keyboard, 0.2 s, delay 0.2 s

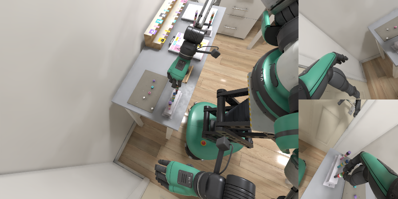R 88 576 325, 0 100 0, -55 -1 -83, 5, tips 15 35 125, 24 52 126, 6 58 126, -10 40 66, -21 39 59. L 43 521 -38, 0 100 0, 98 0 -22, 96, tips 15 12 123, 21 -106 124, 4 -106 125, -13 -107 122, -28 -104 102. Base. Camera 1537, -9 92 39, 100 10 0

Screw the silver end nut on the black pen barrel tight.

R> e16 x5 middle 0 -1 0 ring 0 1 -2 little 1 0 -1
